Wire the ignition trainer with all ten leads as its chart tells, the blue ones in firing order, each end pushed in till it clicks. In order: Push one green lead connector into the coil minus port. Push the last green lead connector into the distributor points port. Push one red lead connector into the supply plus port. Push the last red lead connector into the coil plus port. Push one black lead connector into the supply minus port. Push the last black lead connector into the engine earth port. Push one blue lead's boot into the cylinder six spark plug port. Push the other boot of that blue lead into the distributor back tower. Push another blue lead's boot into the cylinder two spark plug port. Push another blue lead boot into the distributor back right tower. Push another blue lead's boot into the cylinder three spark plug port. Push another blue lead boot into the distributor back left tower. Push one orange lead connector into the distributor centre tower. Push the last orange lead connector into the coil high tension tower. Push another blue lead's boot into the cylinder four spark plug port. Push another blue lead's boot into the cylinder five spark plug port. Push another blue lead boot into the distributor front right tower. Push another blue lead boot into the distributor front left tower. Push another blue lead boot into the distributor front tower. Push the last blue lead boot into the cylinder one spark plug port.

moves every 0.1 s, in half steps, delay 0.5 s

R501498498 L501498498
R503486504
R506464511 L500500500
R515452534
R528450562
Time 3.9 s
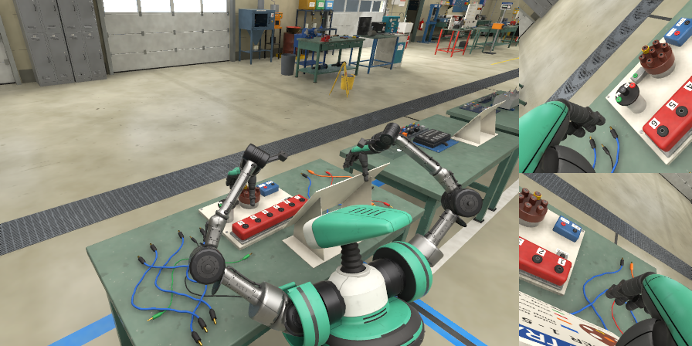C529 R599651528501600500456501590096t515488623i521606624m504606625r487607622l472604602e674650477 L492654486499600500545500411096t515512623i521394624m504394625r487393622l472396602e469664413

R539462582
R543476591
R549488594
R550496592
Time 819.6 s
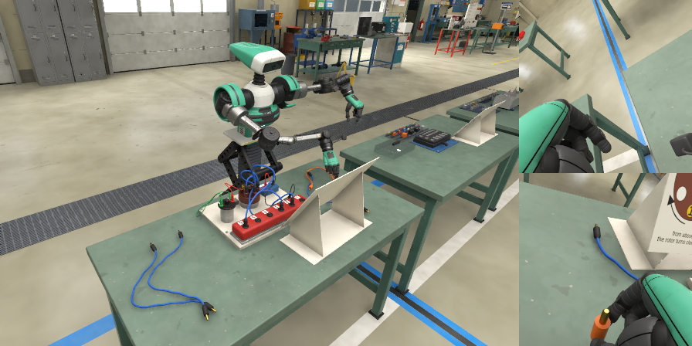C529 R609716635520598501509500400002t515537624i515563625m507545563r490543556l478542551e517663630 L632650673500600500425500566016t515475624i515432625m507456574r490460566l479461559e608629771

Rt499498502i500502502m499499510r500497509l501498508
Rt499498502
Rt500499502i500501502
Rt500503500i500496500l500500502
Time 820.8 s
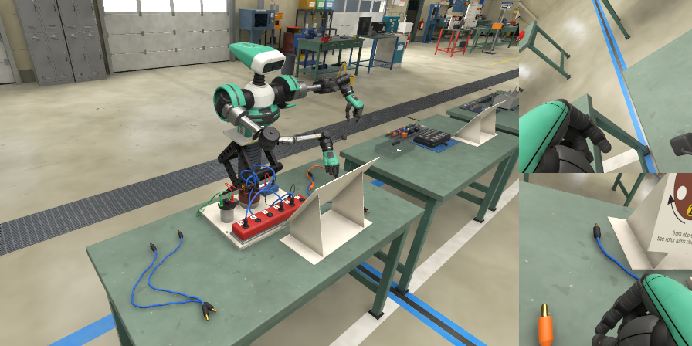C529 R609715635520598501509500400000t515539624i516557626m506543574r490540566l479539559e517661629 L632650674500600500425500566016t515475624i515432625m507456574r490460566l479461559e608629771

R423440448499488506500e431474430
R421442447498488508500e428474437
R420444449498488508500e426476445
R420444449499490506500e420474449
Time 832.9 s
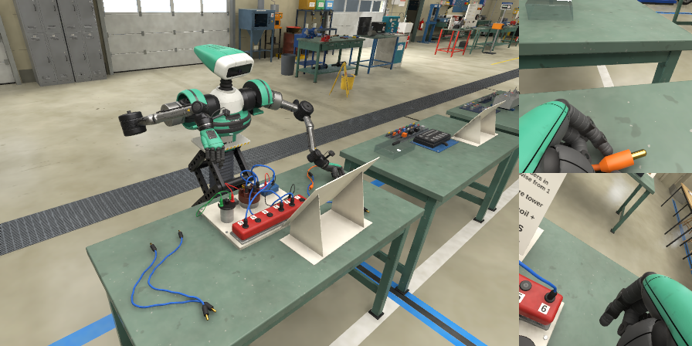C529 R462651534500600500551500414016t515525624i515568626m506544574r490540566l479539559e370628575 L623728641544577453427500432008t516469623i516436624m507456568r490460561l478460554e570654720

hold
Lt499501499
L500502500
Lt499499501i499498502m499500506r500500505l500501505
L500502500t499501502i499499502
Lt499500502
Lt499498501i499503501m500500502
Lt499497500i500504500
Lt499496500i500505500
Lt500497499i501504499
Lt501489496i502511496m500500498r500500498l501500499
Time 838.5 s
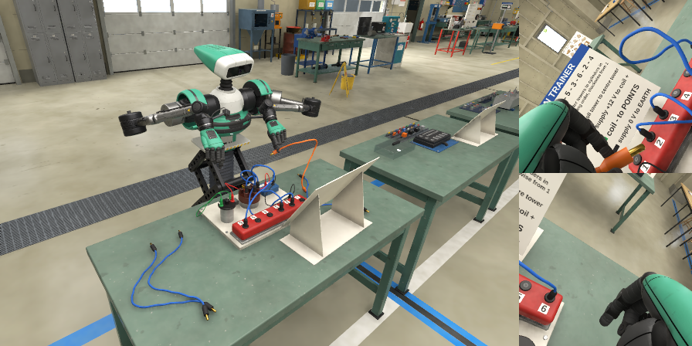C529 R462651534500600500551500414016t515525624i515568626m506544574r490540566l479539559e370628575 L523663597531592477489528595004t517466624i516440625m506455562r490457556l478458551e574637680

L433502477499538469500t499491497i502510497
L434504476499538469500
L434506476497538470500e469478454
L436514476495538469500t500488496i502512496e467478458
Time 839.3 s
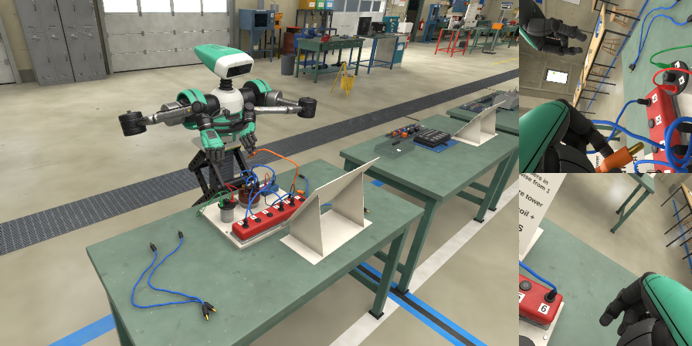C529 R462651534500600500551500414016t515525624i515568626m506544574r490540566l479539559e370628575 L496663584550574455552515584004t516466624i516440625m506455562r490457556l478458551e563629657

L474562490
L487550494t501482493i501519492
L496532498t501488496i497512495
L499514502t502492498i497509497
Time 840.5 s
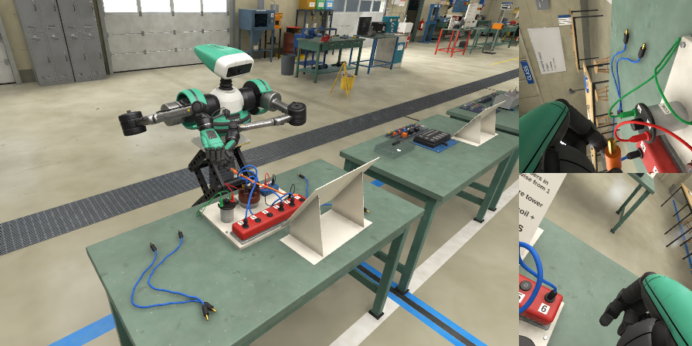C529 R462651534500600500551500414016t515525624i515568626m506544574r490540566l479539559e370628575 L478681577552558437577500564004t517466624i516440626m506455562r490457556l478458551e551634645

hold
hold
hold
hold
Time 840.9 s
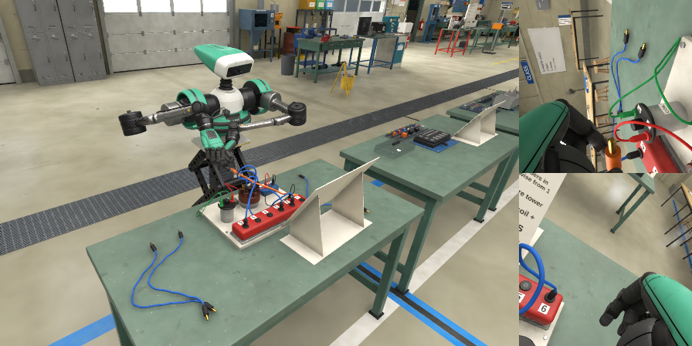C529 R462651534500600500551500414016t515525624i515568626m506544574r490540566l479539559e370628575 L478681577552558437577500564004t517466624i516440626m506455562r490457556l478458551e551634645

hold
hold
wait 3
Lt499491497
hold
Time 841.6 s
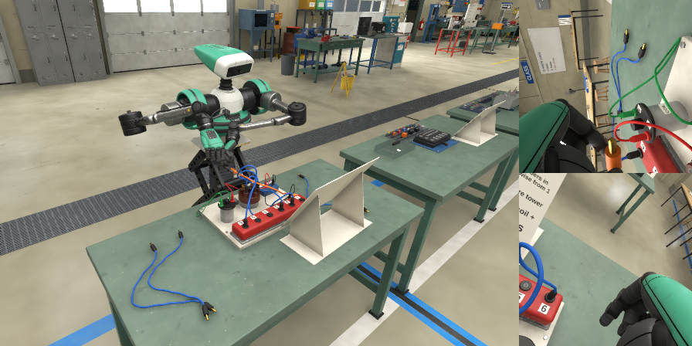C529 R462651534500600500551500414016t515525624i515568626m506544574r490540566l479539559e370628575 L478681577552558437577500564004t517466624i516440626m506455562r490457556l478458551e551634645

hold
hold
hold
hold
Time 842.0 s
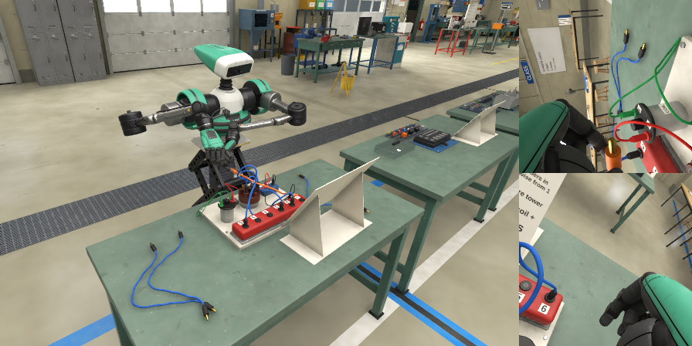C529 R462651534500600500551500414016t515525624i515568626m506544574r490540566l479539559e370628575 L478681577552558437577500564004t517466624i516440626m506455562r490457556l478458551e551634645

Lt499489497i502511496
Li502512496
Lt499488496
hold
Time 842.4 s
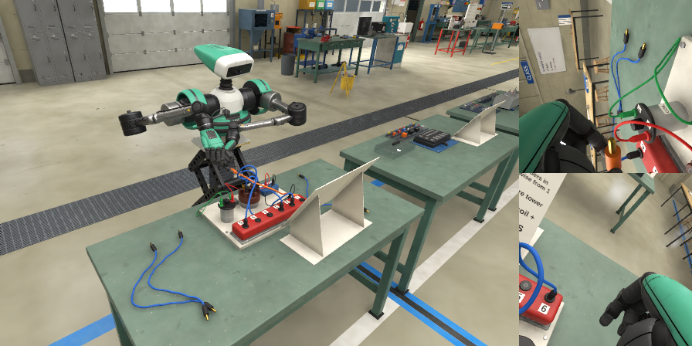C529 R462651534500600500551500414016t515525624i515568626m506544574r490540566l479539559e370628575 L478681577552558437577500564004t517466624i516440626m506455562r490457556l478458551e551634645

hold
hold
hold
Lt500485495i502516494
Lt501484495
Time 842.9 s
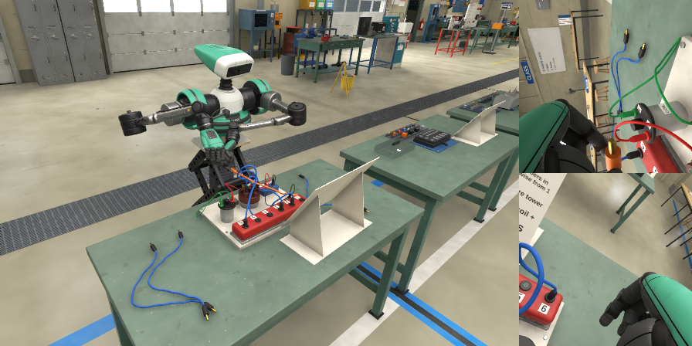C529 R462651534500600500551500414016t515525624i515568626m506544574r490540566l479539559e370628575 L478681577552558437577500564004t516466624i516440625m506455562r490457556l478458551e551634645

Lt501484494
hold
hold
hold
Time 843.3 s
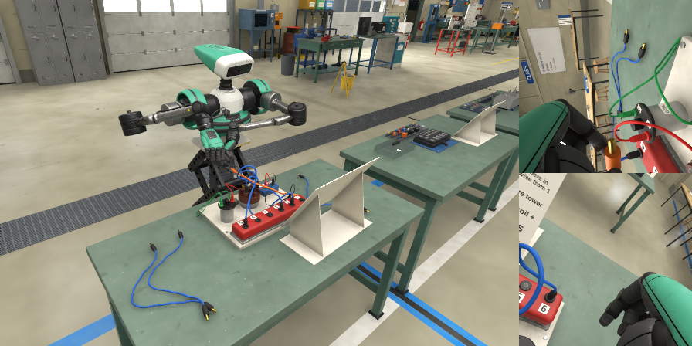C529 R462651534500600500551500414016t515525624i515568626m506544574r490540566l479539559e370628575 L478681577552558437577500564004t516466624i516440625m506455562r490457556l478458551e551634645

hold
R487484490503500499500t500495500i500505500 L500494500
R478472481507504499500t500490500i500510500 L500486500t500484495i503517494e501484498
R487478485523512498500t500485500i500515500 L500476500
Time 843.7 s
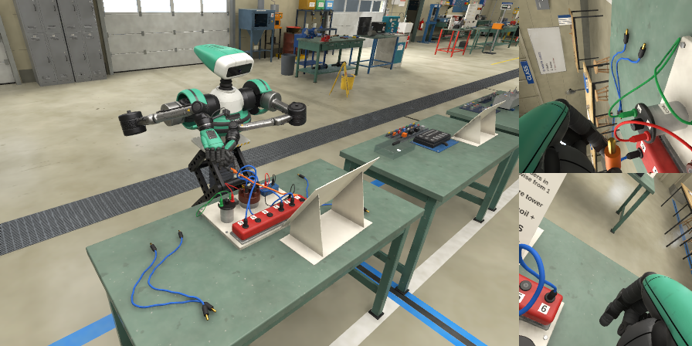C529 R462651534500600500551500414016t515525624i515568626m506544574r490540566l479539559e370628575 L478681577552558437577500564003t516466624i516440625m506455562r490457556l478458551e551634645

R502490496540518495500t500483500i500517500 L500468500
R513498501546522495500t500482500i500517500 L502466501
R517502506547524498500t500481500i500517500 L502468501
R518504509547524500500t500482499i500516498 L500466500
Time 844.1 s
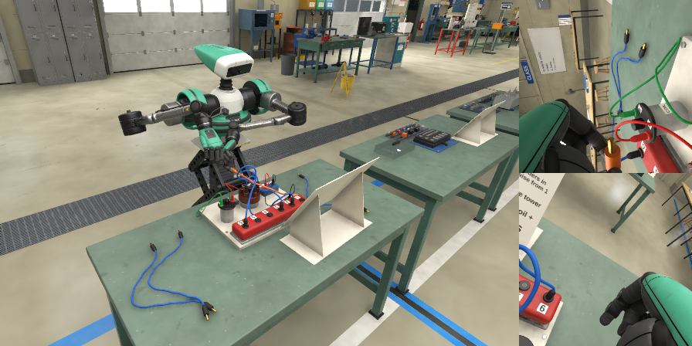C529 R460648532501600503550502414022t515521624i515573626m506544574r490540566l479539559e370627576 L478680577552558437577500564003t516466624i516440625m506455562r490457556l478458551e551633645

R516504508547524500500i500511498 L500466500
R515506509545524503500 L500466500
R515506509544526505500 L500468500
R516506508543526507500t500499500 L499474502
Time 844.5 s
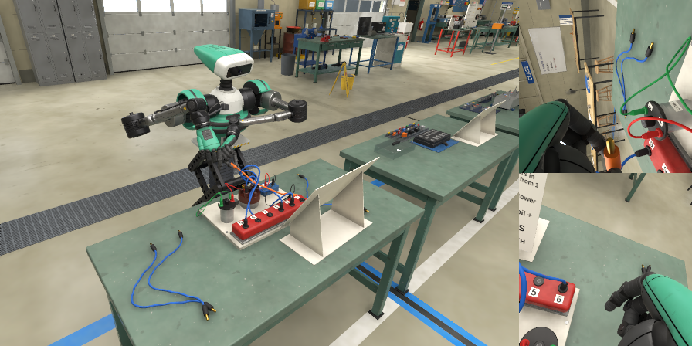C529 R462648533507594533537529412055t515499625i515595626m506544574r490540566l479539559e377629570 L478673577552558437577500564003t516466624i516440626m506455562r490457556l478458551e552629645

R515508509544526510500 L499482502
R515508509543526512500 L500490500
R515508509541526512500
R516508512540526514500
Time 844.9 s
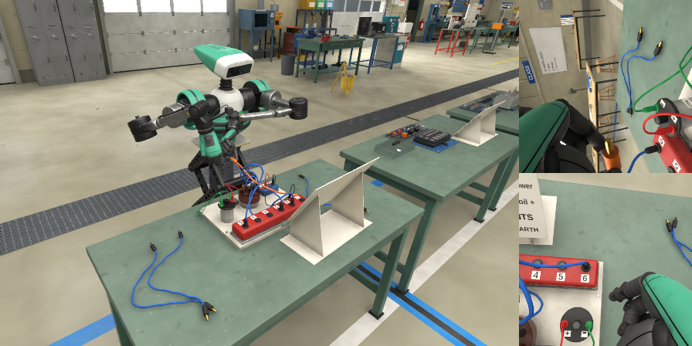C529 R466648537515578561520558421071t515488623i515604624m506544574r490540566l479539559e385630565 L478666577552558437577500564003t516466624i516440626m506455562r490457556l478458551e552626646

R516508514541528517500e529502489
R516506514540528519500e523500493 L500498500500502500500
R516506514540528519500e523502493
R517508515539526521500e520502496 L499500502
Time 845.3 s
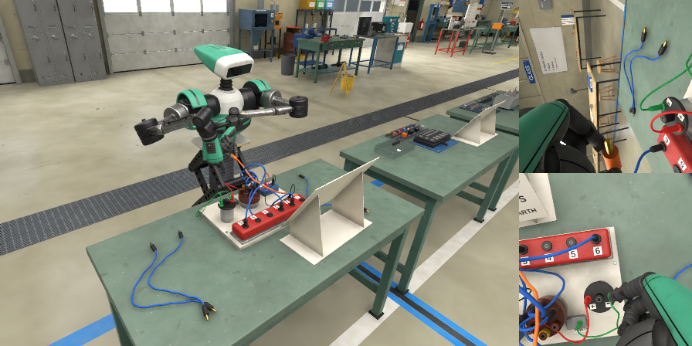C529 R470649539523557579501581441071t515488623i515604624m506544574r490540566l479539559e393631562 L478663577552558437577500564003t516466624i516440626m506455562r490457556l478458551e552625646

R518510517538528522500e519494493
R522512524539528525500e515500496
R525514527536528526500
R528522535530522521500
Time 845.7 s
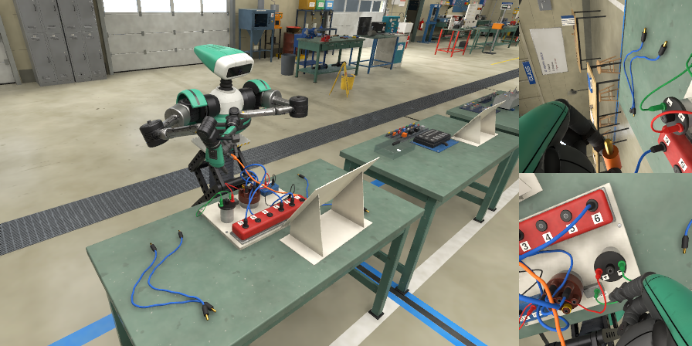C529 R474650543535536587480593470071t515488623i515604624m506544574r490540566l479539559e398632560 L478663577551558437577500563003t516466624i516440626m506455562r490457556l478458551e553625646

R529528538522516515500
R524526533512510508500
R518520524
R507510512
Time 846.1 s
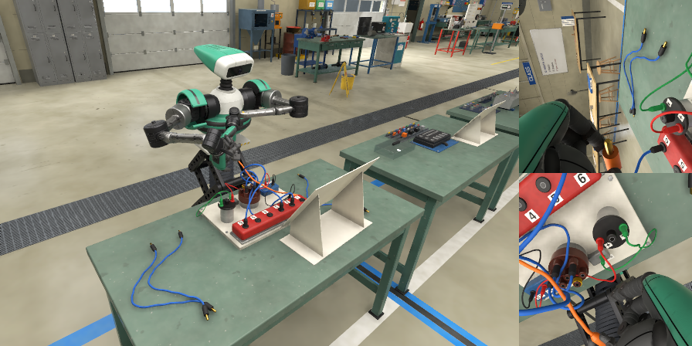C529 R479652547548519586460592502071t515488623i515604624m506544574r490540566l479539559e401632559 L478663577551558437577500563003t516465624i516440626m506455562r490457556l478458551e553625646

hold
hold
hold
hold
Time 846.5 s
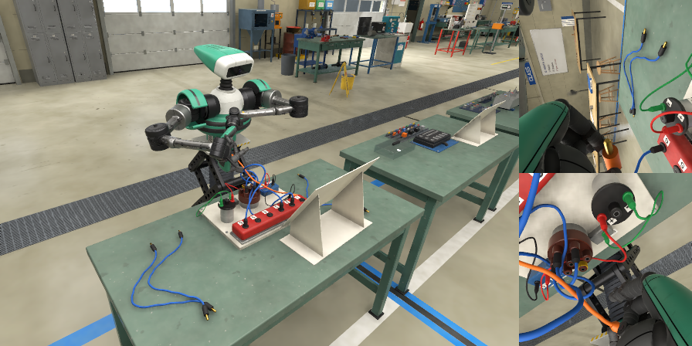C529 R484657554554514583454588515071t515488623i515604624m506544574r490540566l479539559e401636560 L478664577551558437577500563003t516465624i516440626m506455562r490457556l478458551e553625646

hold
hold
hold
hold
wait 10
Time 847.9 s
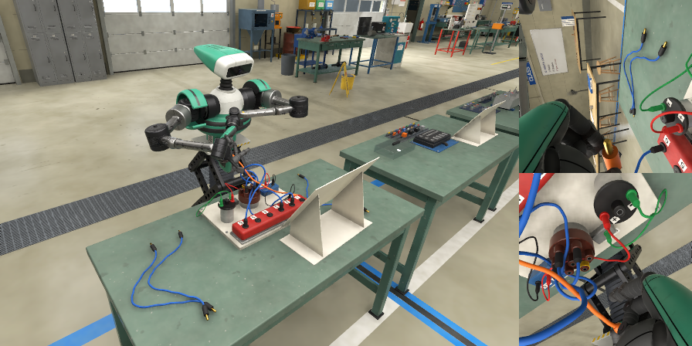C529 R485658554554514583454588515071t515488623i515604624m506544574r490540566l479539559e401636560 L478664577551558437577500563003t515465624i516440626m506455562r490457556l478458551e553625646

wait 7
R507506514
R514512527 Lt502485495i503518493
R516516532
R517514530
R519508531
R522502533
R526500534
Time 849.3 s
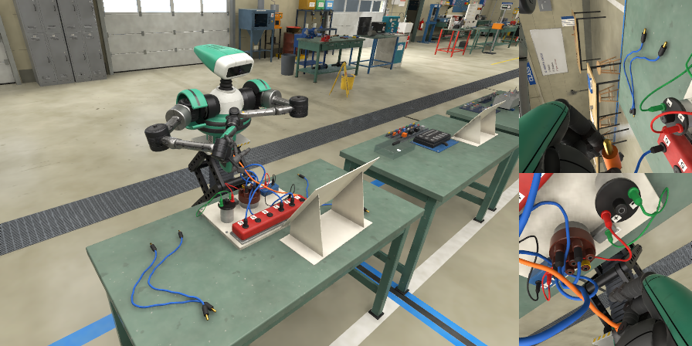C529 R486659557554514583454588515071t515488623i515604624m506544574r490540566l479539559e401636560 L478664577551558437577500563003t516465624i516440626m506455562r490457556l478458551e553625646

R524498533
R514488522
R503480508502500501500
R498474504
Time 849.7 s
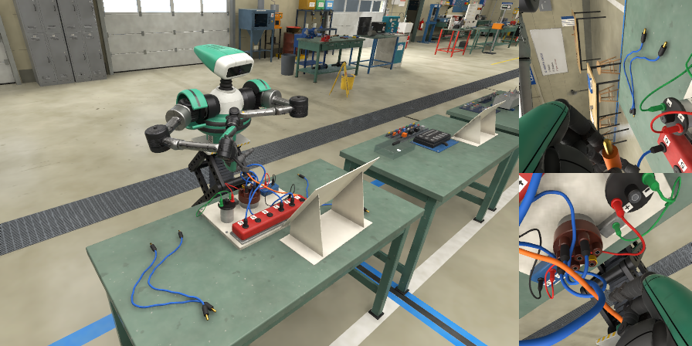C529 R490661564554514583454588515071t515488623i515604624m506544574r490540566l479539559e401637560 L478664577551558437577500563003t516466624i516441625m506455562r490457556l478458551e553625646

R496474503i500502499
R498474504
R498474504e498486499
R496472505i499503499
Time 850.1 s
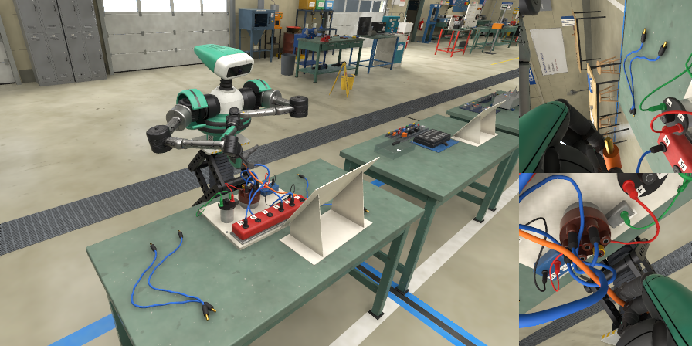C529 R494659568554514583454588515071t515488623i515604624m506544574r490540566l479539559e402637560 L478663577551558437577500563003t517466624i516441625m506455562r490457556l478458551e553625646

R496472505i499504499
R495474506 Lt499484494
R493474510 L500500500
R491474509
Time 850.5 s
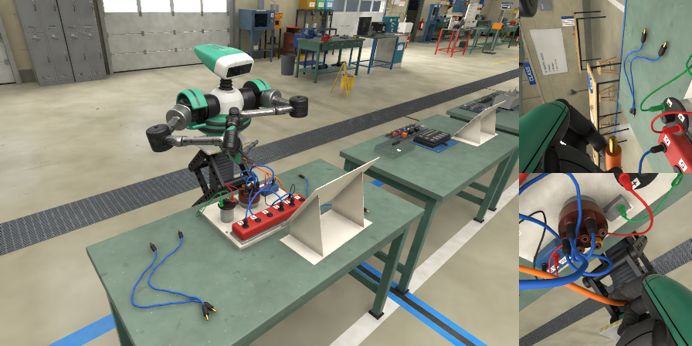C529 R493653569554514583454588515071t515488623i516604624m506544574r490540566l479539559e402635559 L478663577551558437577500563003t517466624i516441625m506455562r490457556l478458551e552625646

R492474512i499500500
R491478514 Lt501483494i503517493
R490480513i498499500 Lt502485495i503515494
R490480513i498498501 Lt503481493i504518492
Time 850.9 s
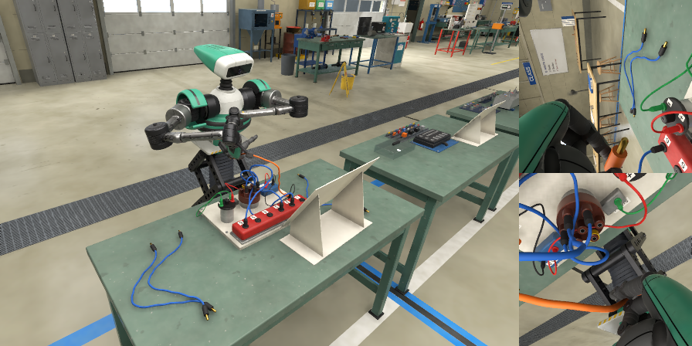C529 R492648570554514583454588515073t515488623i516607623m506544574r490540566l479539559e401634559 L478663577551558437577500563001t516465624i516443625m506455562r490457556l478458551e553625646

R490482513i497497501 Lt503477491i504522490
R494488508i497495502 Lt504474489i503525488
Ri497494502 Lt506470487i502527486
Ri497494502 Lt508467484i504528484
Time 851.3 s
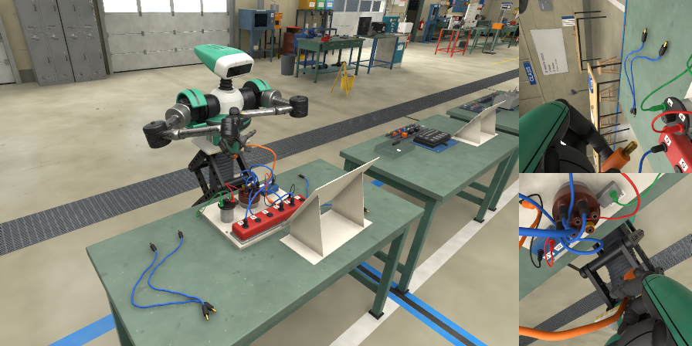C529 R490643572554514583454588515074t515488623i516609623m506544574r490540566l479539559e399632560 L478663577551558437577501563002t515465624i516443625m506455562r490457556l478458551e553625646

Ri497494502 Lt508465482i505529483
Lt509464482
hold
R499498502499500502500
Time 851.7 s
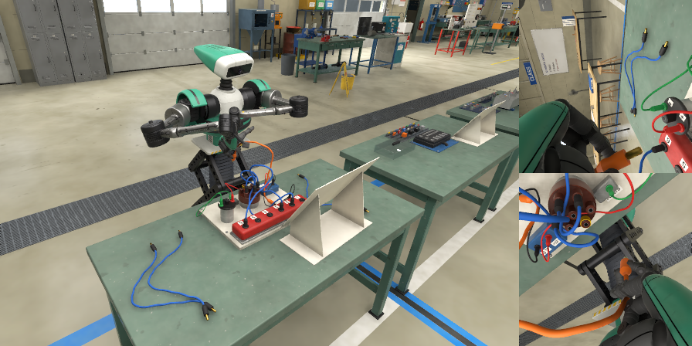C529 R489641574554514583455588515073t515488623i516608623m506544574r490540566l479539559e398632560 L478663577551558437577501563000t513465624i517445624m506455562r490457556l478458551e553625646

hold
hold
hold
Ri498495501
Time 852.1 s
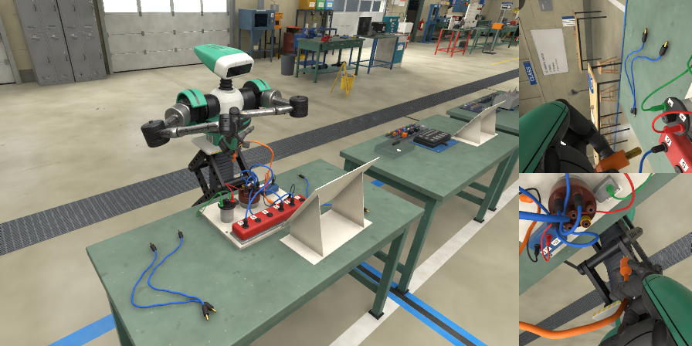C529 R489641574554513583455588515072t515488623i515606623m506543574r490540566l479539559e398632560 L478663577551558437578501563001t513466624i517444624m506455562r490457556l478458551e553625646

Lt510464481
Ri498496501
Rm501500500
Ri498498501
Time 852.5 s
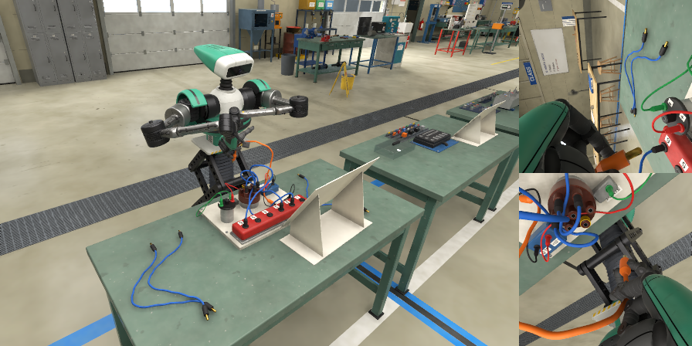C529 R489641574554514583454588515072t515488623i515606624m506543574r490540566l479539559e398632560 L478663577551558437578501563002t513466624i517443624m506455562r490457556l478458551e553625646

hold
Ri498497501
Rm499500500
Ri498499500
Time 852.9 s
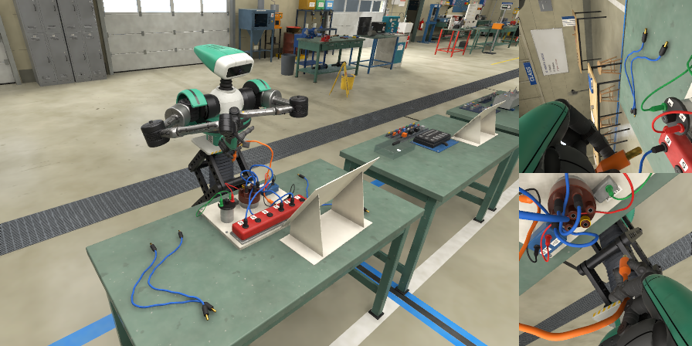C529 R489641574554514583454588515071t515488623i515605624m506544574r490540566l479539559e398632560 L478663577551558437578501563003t514466624i517442625m506455562r490457556l478458551e553625646

R500498500
hold
Ri498499500
hold
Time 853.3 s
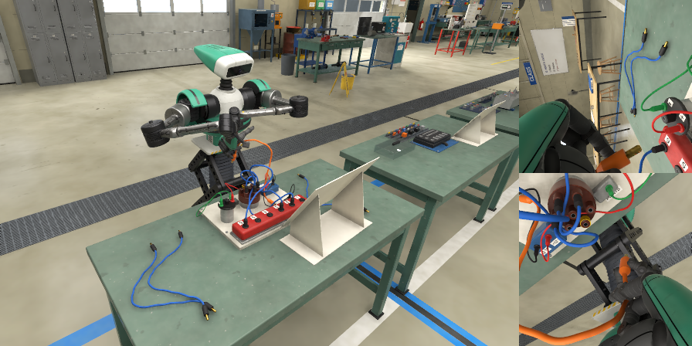C529 R489641574554514583454588515071t515488623i515604624m507544574r490540566l479539559e398632560 L478663577551558437578501563003t515466624i517442625m506455562r490457556l478458551e553625646

Ri498500500
hold
Lt509466484i506529485
Lt508470487i504525488
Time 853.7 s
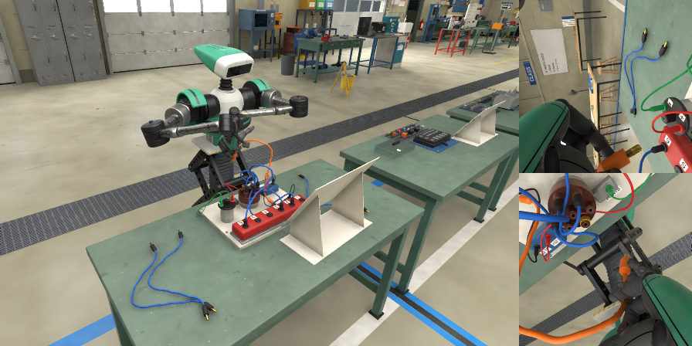C529 R489641574554514583454588515071t515488623i515605624m506544575r490540566l479539559e398632560 L478663577551558437578501563003t515466624i517442625m506455562r490457556l478458551e553625646

R499498502 Lt508473488i504522490
R498498504 Lt506476490i504520492
R495498506m500499499 Lt505477491i503519492
R492498507i499498501 Lt504479492
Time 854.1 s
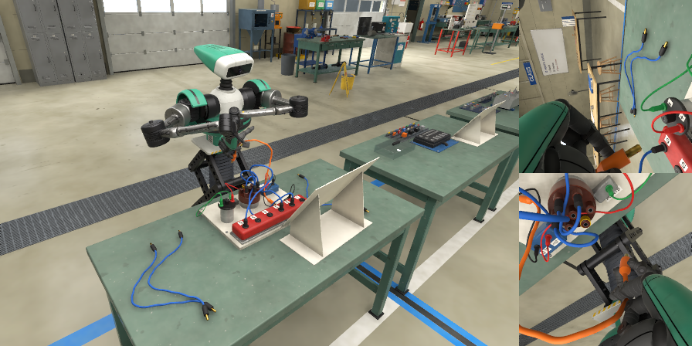C529 R489641574554514583454588515072t515488623i515606623m506544575r490540566l479539559e398632560 L478663577551558437578501563003t516466624i516442625m506455562r490457556l478458551e553625646

R492498507 Lt504480493
R496498505 Lt503481493i503518493
Ri498499500
Lt503482493
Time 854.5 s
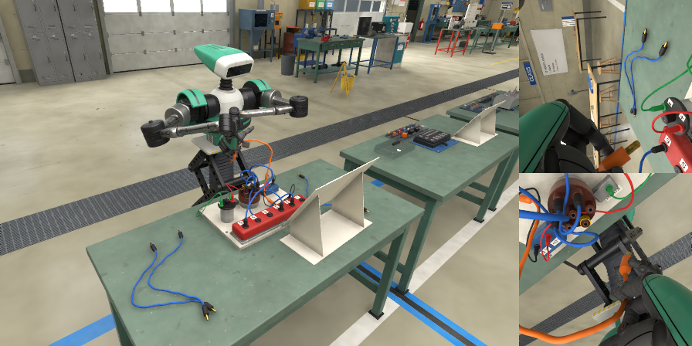C529 R488641575554514583454588515072t515488623i515606623m506544574r490540566l479539559e397632560 L478663577551558437578501563003t518465624i519440625m506455562r490457556l478458551e553625646

Li503517494
Ri498500500
Lt502483494
Ri498500499m499500500 Li503518493
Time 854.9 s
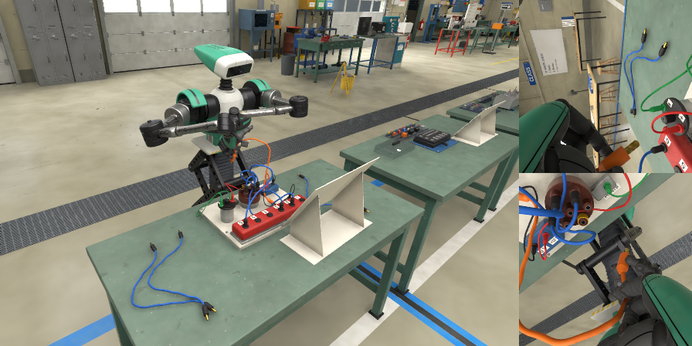C529 R488641576554514583454588515071t515488623i516605624m506543574r490540566l479539559e396632561 L477663577551558437578500563003t518465624i516440625m506455562r490457556l478458551e552625646

hold
Rm500501501
hold
hold
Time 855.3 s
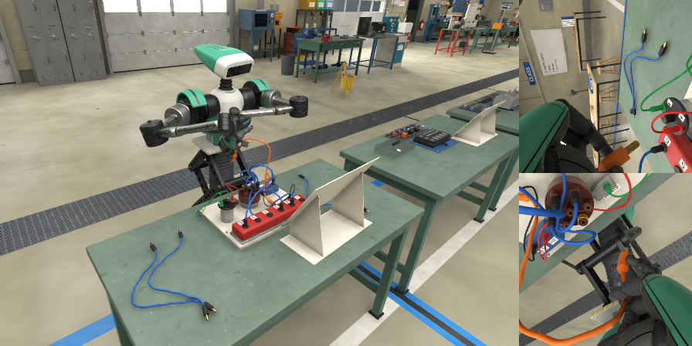C529 R488641576554514583454588515072t515488623i515606624m506543574r490540566l479539559e396632561 L478663577551558437578500563003t518465624i516440625m506455562r490457556l478458551e552625646

hold
Ri498503499
Lt503476490i505524489
Ri498504498 Lt503474489i505526488
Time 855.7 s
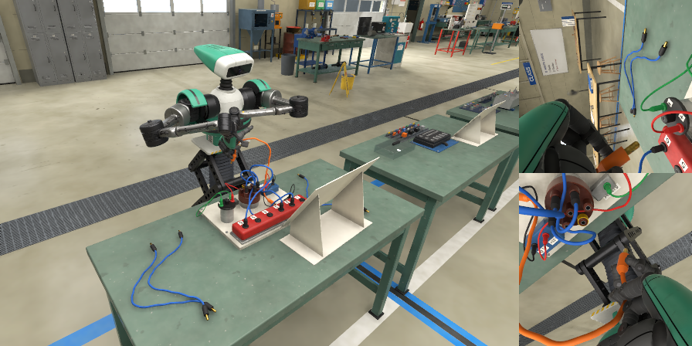C529 R488641576554514583454588515071t515488623i515604624m506543574r490540566l479539559e396632561 L478663577551558437578500563003t518465624i516440625m506455562r490457556l478458551e553625646

Lt502481493i504519493
R500498500 Lt501489496i502512496
R504496495 Lt501486495i502515495
R510494489 Lt501483494i501518493
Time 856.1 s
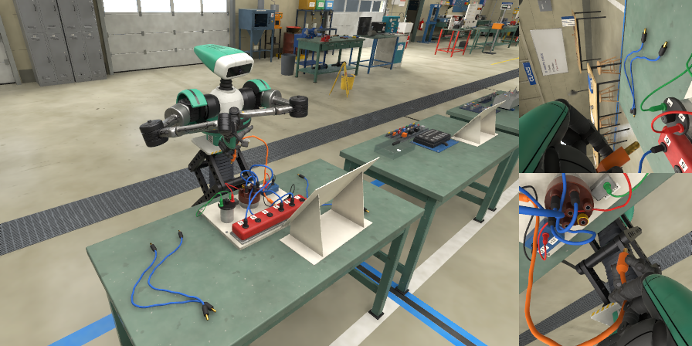C529 R488641576554514583454588515071t515488623i515604624m506544575r490540566l479539559e396632561 L478663577551558437578500563003t518465624i516440625m506455562r490457556l478458551e553625646

R513494486i499503499 Lt502480493i503520492
R513494486 Lt503477491i504523490
R511494485 Lt503479492i504521491
R510496487i500501499 Lt501488496i500514495
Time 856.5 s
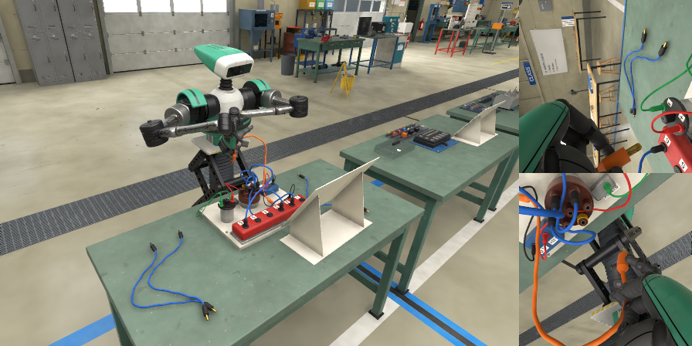C529 R488641575554514583454588515071t515488623i515605624m506544575r490540566l479539559e396632561 L478663577551558437578500563004t517466624i517440625m506455562r490457556l478458551e552625646

R506498492 Lt502487496i497514495
Lt502489497i500512496
R500498500i500502499 Lt502488496
Lt501488496
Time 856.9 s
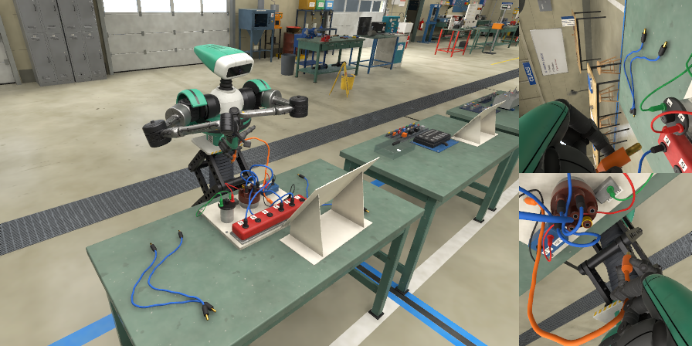C529 R491640572554514583454588515073t515488623i514608623m506544575r490540566l479539559e401631560 L478663577551558437577500563003t517465624i521441626m506455562r490457556l478458551e553625646

Ri500503499
Ri500504499
hold
Ri501503499
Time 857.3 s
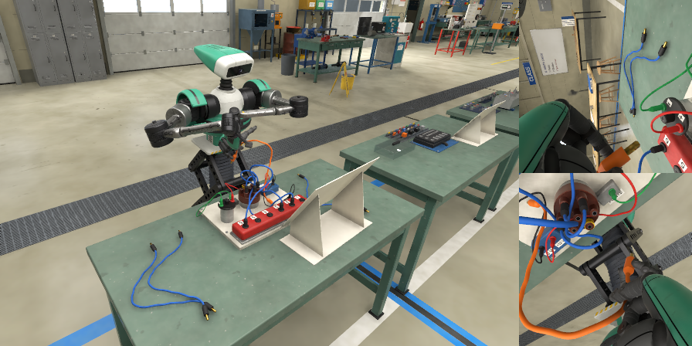C529 R491640571554514583454587515071t515488623i514604624m506544575r490540566l479539559e402631559 L478663577551558437578500563004t518466624i516440625m506455562r490457556l478458551e553625646

hold
Ri501500500
hold
Ri500499500
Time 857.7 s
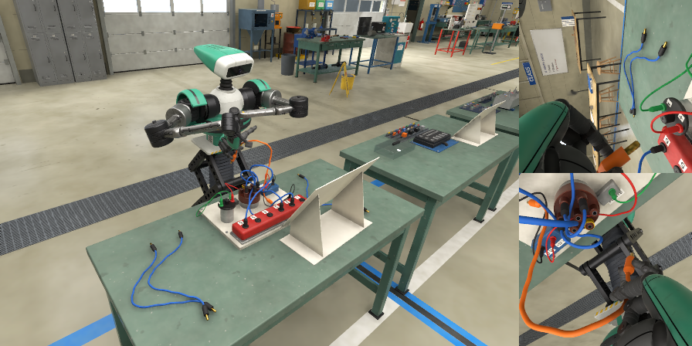C529 R491639571554514583454588515073t515488623i515607623m506544575r490540566l479539559e402631559 L478664577551558437578500563004t518466624i516440625m506455562r490457556l478458551e553625646

hold
Ri499500500
Ri499500500 Lt500488496
Ri499499500
hold
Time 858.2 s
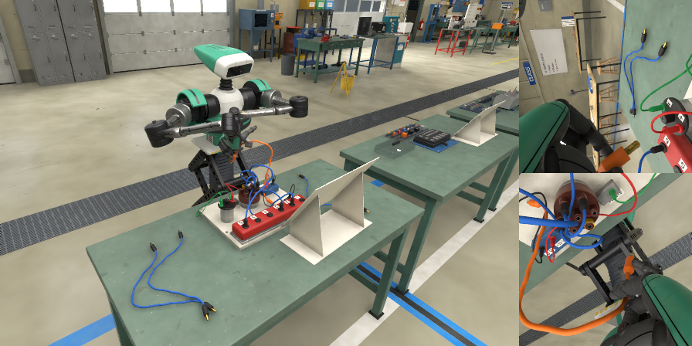C529 R491639571554514583454587515072t515488623i516606623m506544575r490540566l479539559e402631559 L478663577551558437578500563004t518466624i516440625m506455562r490457556l478458551e553625646

hold
hold
Ri500498500
Ri500497501
Ri500496501
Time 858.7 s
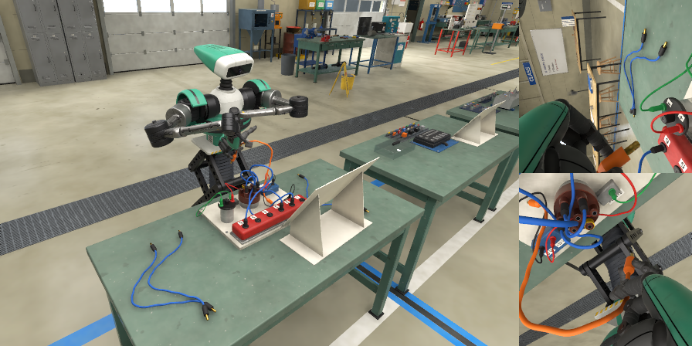C529 R491639571554514583454587515072t515488623i515606623m506544575r490540566l479539559e402631559 L478663577551558437578500563004t517466624i516440625m506455562r490457556l478458551e553625646

Ri500495502
R500500504i500494502 L500506500
R500498509i500494502 L500514500t499488496
R501498512i500495501 L499520502
R500498513 L499520502e499504497
R500498513e496496500 L500518500
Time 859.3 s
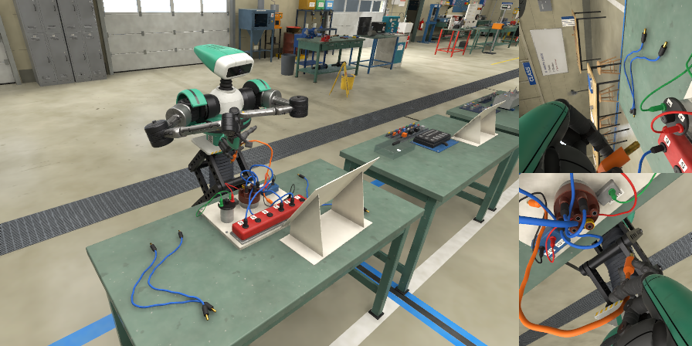C529 R491639571554514583454587515070t515488623i515602624m506544575r490540566l479539559e402631559 L478663577551558437578500563004t517466624i516440625m506455562r490457556l478458551e553625646

R501498512e497496501 L500518500
R499500511e497496501 L500518500
R499506511 L499522502
R500506509 L500524500
